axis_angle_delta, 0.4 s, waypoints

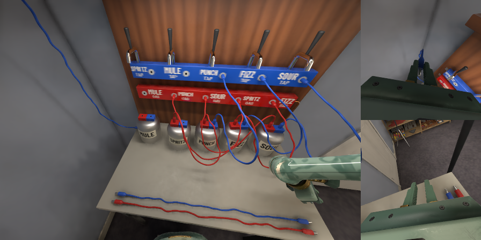R 258 -523 86, -25 -77 -59, -95 31 0, 20. L 479 315 639, 68 53 -50, 62 -79 1, 15. Base. Camera 135 -2 615, 72 -1 -69, -2 -100 0

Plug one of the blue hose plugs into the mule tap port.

right position: 0.0 0.1 0.0
left position: 0.1 -0.1 -0.1; rotation: -0.70 0.54 -0.46 0.6; gripper: 0.0
base: 0.0 0.0 0.0
